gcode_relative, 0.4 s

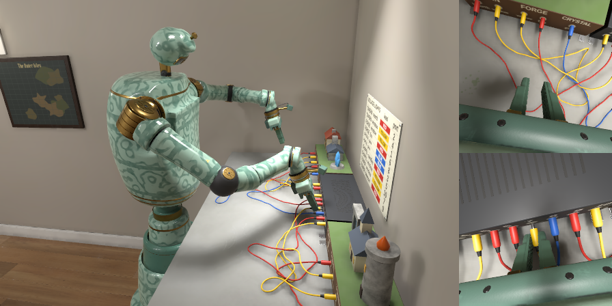R 604 -51 45, 43 -1 -90, -1 -100 0, 11. L 469 328 168, 34 -1 -94, -2 -100 0, 21. Base. Camera 518 -1057 641, -20 91 -36, 98 20 -5

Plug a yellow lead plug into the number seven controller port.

T1 G91 G1 X11.0 Y-0.3 Z0.4 A0.0 B0.0 C0.0 S0.2
